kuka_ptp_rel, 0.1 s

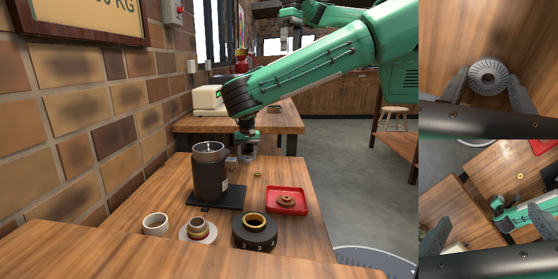R joints 107 17 -79 110 111 -99 96, 424 18 467, 0 0 -100, 0 100 0, 110. L joints 66 20 -96 81 69 -73 7, 586 51 15, 0 -1 -100, 85 52 0, 56. Torso joints 696. Camera 119 901 429, 59 -74 -32, -79 -61 -6

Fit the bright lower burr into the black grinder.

L: PTP_REL {A1 0.19, A2 0.13, A3 0.12, A4 0.38, A5 0.09, A6 -0.28, A7 0.16}
L: GRIP(46.2)
